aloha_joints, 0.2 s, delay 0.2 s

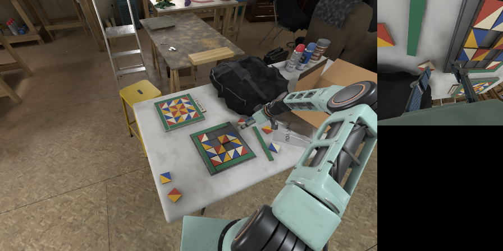R joints 42 70 31 75 -4 35 -78, 649 -124 63, 27 37 -89, -77 64 3, 61. Torso joints 408. Base. Camera -4 142 799, 64 6 -77, 9 -100 0
[0.726, 1.230, 0.548, 1.313, -0.064, 0.605, -1.354, 0.44, 0.408, 0.000, 0.000, 0.000]

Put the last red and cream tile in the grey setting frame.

[0.688, 1.472, 0.641, 0.875, -0.093, 0.861, -1.572, 0.44, 0.408, 0.000, 0.000, 0.000]
